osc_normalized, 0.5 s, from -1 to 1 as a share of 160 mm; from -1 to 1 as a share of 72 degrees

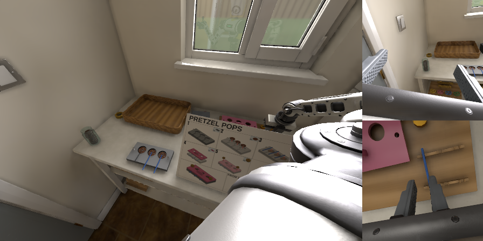R 188 -694 88, 16 -23 -96, -82 -58 0, 21. L 339 423 423, 77 -63 -7, -61 -71 -35, 110. Base. Head -36 42. Camera 107 -49 575, 60 -44 -67, -59 -81 0

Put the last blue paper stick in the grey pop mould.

[-0.062, 0.017, -0.037, 0.000, 0.000, 0.000, 0.61, 0.000, 0.000, 0.000, 0.000, 0.000, 0.000, -1.00, 0.000, 0.000, 0.000, 0.000, 0.000]
